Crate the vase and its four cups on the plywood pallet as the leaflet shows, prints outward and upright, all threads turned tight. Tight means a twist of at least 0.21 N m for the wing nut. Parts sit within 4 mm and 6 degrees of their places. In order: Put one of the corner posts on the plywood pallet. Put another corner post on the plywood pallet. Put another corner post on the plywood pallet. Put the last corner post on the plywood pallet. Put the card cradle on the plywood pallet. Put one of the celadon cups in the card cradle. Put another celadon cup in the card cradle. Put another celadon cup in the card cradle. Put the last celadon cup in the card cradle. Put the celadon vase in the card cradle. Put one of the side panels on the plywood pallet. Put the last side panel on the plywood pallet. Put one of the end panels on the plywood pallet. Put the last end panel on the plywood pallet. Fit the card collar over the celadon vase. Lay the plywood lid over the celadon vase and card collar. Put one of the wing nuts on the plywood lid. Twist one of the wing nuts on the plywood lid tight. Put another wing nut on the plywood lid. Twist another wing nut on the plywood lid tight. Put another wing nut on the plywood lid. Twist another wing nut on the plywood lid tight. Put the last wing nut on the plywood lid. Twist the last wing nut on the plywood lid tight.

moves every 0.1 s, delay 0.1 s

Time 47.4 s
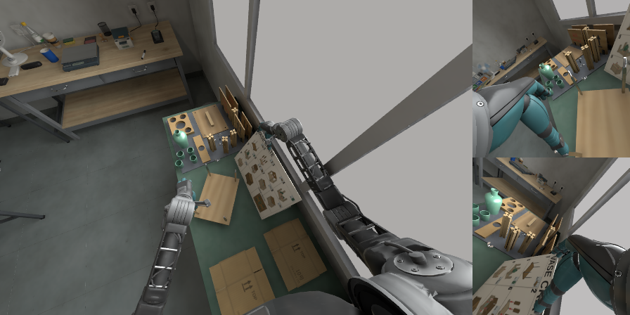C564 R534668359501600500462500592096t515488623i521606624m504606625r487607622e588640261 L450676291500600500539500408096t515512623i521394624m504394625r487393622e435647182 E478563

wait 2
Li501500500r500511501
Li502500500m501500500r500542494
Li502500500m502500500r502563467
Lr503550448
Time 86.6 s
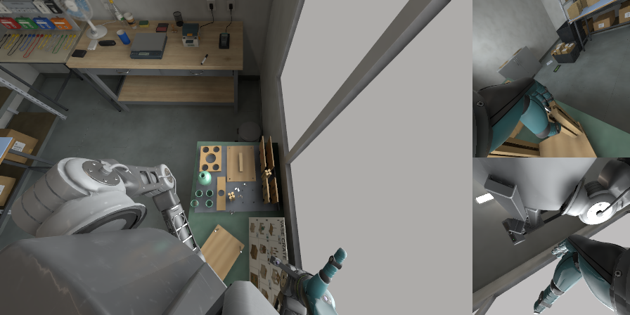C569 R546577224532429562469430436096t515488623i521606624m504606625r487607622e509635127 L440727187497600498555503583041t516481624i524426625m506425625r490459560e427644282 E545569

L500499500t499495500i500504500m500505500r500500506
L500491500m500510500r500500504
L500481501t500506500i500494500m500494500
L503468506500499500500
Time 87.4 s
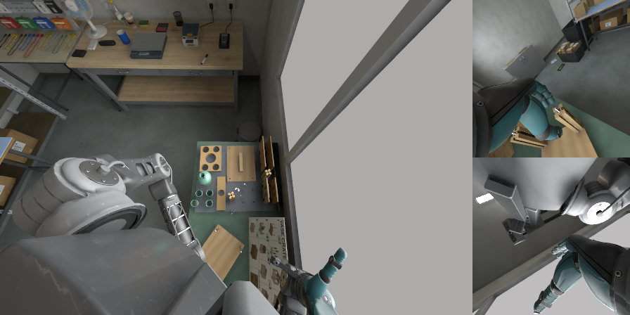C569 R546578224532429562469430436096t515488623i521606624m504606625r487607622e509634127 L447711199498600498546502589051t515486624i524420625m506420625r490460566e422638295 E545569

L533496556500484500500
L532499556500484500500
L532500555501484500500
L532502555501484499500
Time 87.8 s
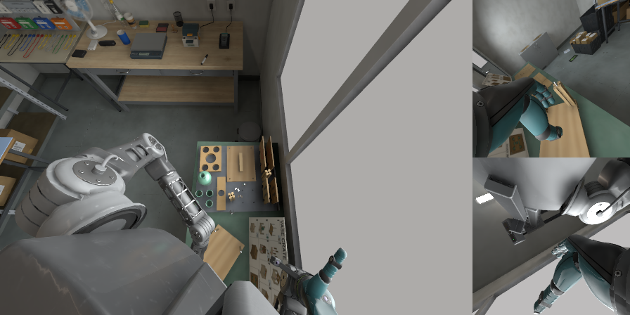C569 R546578224532429562469430436096t515488623i521606624m504606625r487607622e509634127 L460710222498600498524502597051t515486624i524420625m506420625r490460566e417628308 E545569

L532503555501484499500
L531505556501484500500
L532505555500484500500
L532506554500484499500
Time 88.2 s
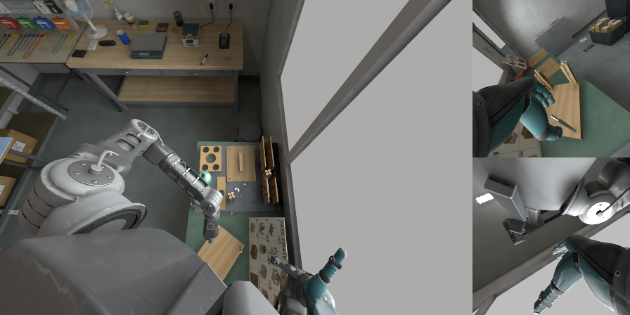C569 R546578224532429562469430436096t515488623i521606624m504606625r487607622e509635127 L473712244499600499502501600051t515486624i524420625m506420625r490460566e415620316 E545569

L531507555501484499500
L531509554501485500500
L531511554501485500500
L529513549501486500500
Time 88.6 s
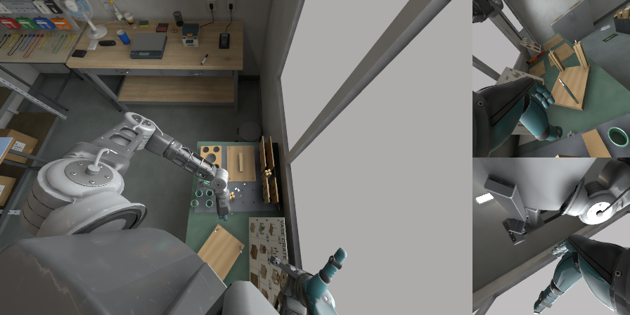C569 R546578224532429562469430436096t515488623i521606624m504606625r487607622e509635127 L486715267500600499480501598051t515486624i524420625m506420625r490460566e416617318 E545569

L524515543501488500500
L516516528500492499500
L509515514500495499500
L502510504
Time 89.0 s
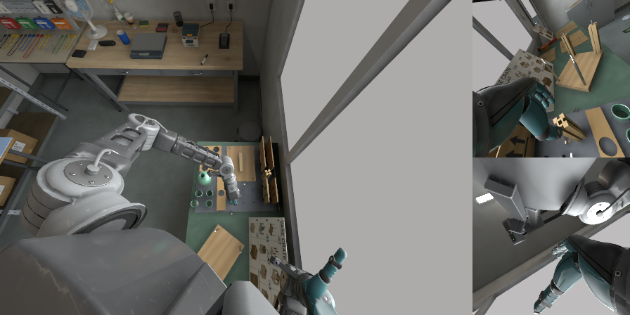C569 R546578224532429562469430436096t515488623i521606624m504606625r487607622e509635127 L493721279500600499467501594051t515486624i524420625m506420625r490460566e419620317 E545569

hold
hold
hold
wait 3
L500507500
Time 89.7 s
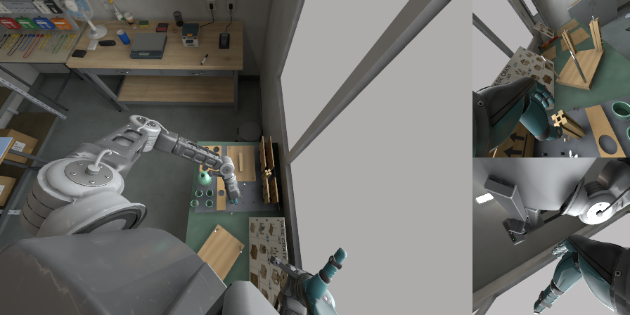C569 R546578224532429562469430436096t515488623i521606624m504606625r487607622e509635127 L493722280500600500467500594051t515486624i524420625m506420625r490460566e419620317 E545569

L500515500
L500521500
L500521500
L500518500
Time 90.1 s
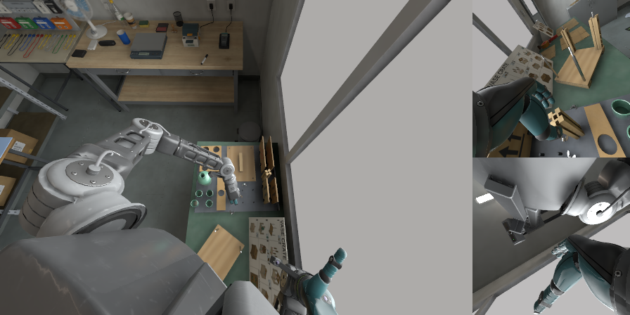C569 R546578224532429562469430436096t515488623i521606624m504606625r487607622e509635127 L493729280500600500467500594051t515486624i524420625m506420625r490460566e422624314 E545569

L500514500
L500508500
hold
L500500500
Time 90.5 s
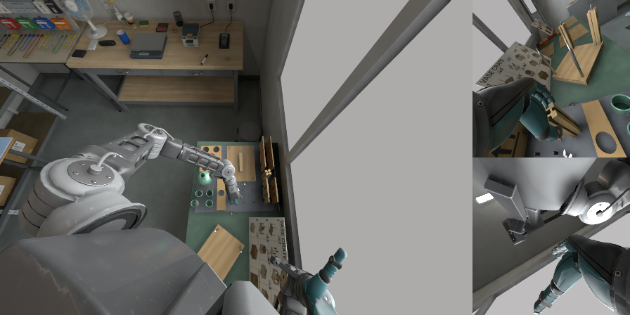C569 R546578224532429562469430436096t515488623i521606624m504606625r487607622e509635127 L493733280500600500467501594051t515486624i524420625m506420625r490460566e423626313 E545569

Lt500493500i500506500m500505500
Lt500487500i500512500m500511500
Li500512500m500511500
Lt500498500i499501500m500501500
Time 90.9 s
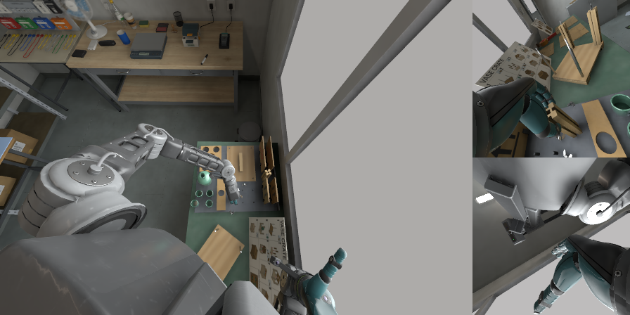C569 R546578224532429562469430436096t515488623i521606624m504606625r487607622e509635127 L493733280500600500467500594031t515476624i524431625m506430625r490460566e423626313 E545569

Lt501485496i499507498m500507498r500499498
Lt503469488i498515495m500514494r500500497
Lt505459481i498523493m499521492r500500497
Li497522493m499520492r500500497
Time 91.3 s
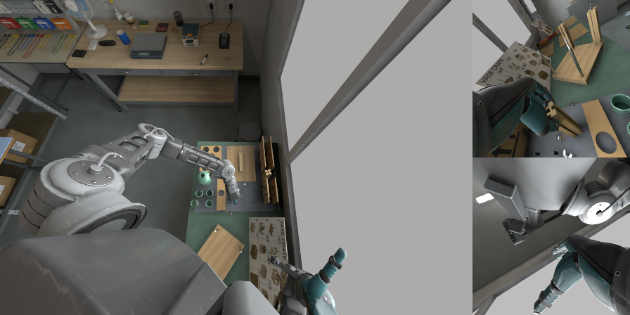C569 R546578224532429562469430436096t515488623i521606624m504606625r487607622e509635127 L493733280500600500467500594025t515471623i524431625m507431624r490460563e423626313 E545569

Li497523493m499520492r500500497
Lt505462482i497522493r500500497
Lt504466485i498520493m499517493r500499497
L500499500t503472489i498515495m499514495r500499497
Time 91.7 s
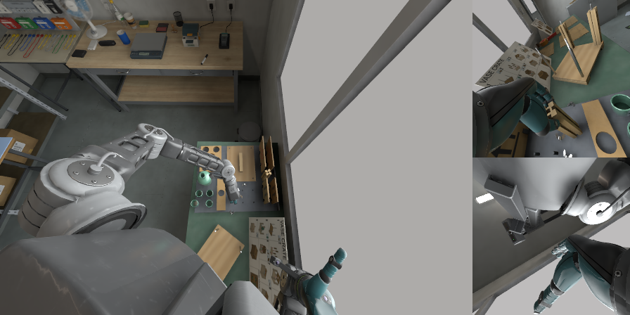C569 R546578224532429562469430436096t515488623i521606624m504606625r487607622e509635127 L493733280500600500467500594024t515472623i524432625m506432625r490459559e423626313 E545569

L500491500t502477492i498512496m499511496e499494506
L500480499t502481494i498510497m500509497r500499498
L502465494500499500500t502483495m500508497
L502454485500496500500r500499499
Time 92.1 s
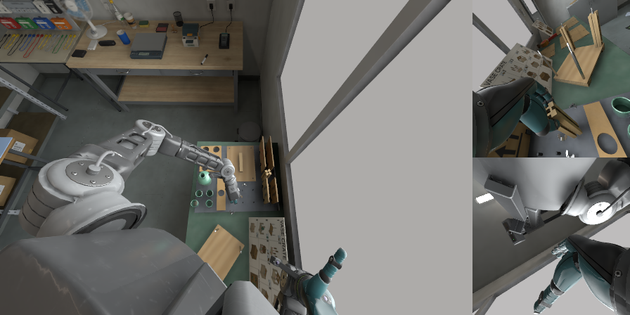C569 R546578224532429562469430436096t515488623i521606624m504606625r487607622e509635127 L494726279500600500466500594026t515472623i523432625m506432625r490458556e421622316 E545569

L505451472500493500500t502480494i499511497m499509497r500499499
L506454460499490500500t502474491i499514496m499512495
L508458452498488500500t503470488i498516495m499514494
L508460451498487500500t503469488i498517495
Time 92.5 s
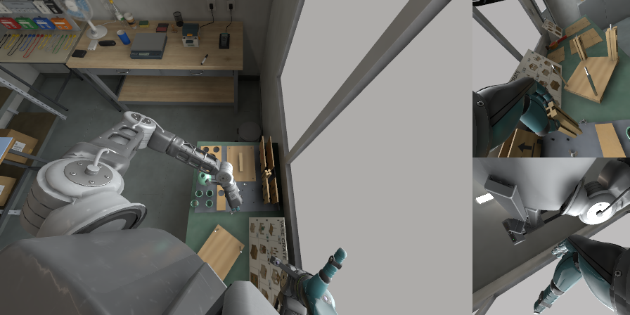C569 R546578224532429562469430436096t515488623i521606624m504606625r487607622e509635127 L496709267501600500456500590025t515472623i524432625m506432625r490457556e416617319 E545569

L508462449499487500500
L509463447499487500500
L509466446499486500500t503470489i498516495
L510467447499486499500t503473490i498515496m500513496
